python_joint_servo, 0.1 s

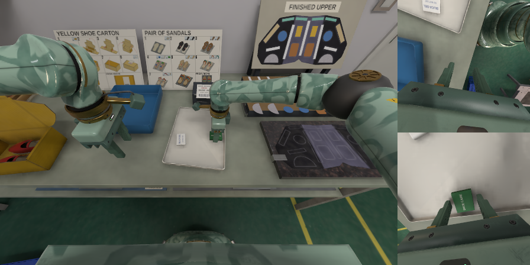R joints 97 17 -108 82 116 -85 2, 524 -73 24, -1 0 -100, 100 -5 -1, 59. L joints 116 55 -99 134 134 -105 21, 362 204 183, -1 -1 -100, -100 0 1, 44. Torso joints 287. Base. Head 0 52. Camera 162 0 495, 61 0 -79, 0 -100 0
right.servo_j([1.699, 0.303, -1.886, 1.436, 2.019, -1.480, 0.043])
right.gripper.move(0.059)
left.servo_j([2.032, 0.964, -1.723, 2.338, 2.342, -1.830, 0.365])
left.gripper.move(0.044)
torso.move(0.287)
base.move(0.000, 0.000, 0.000)
head.move(-0.001, 0.908)

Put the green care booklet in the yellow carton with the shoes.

right.servo_j([1.676, 0.298, -1.889, 1.423, 1.995, -1.463, 0.035])
left.servo_j([2.032, 0.964, -1.723, 2.337, 2.341, -1.830, 0.364])
head.move(0.001, 0.908)
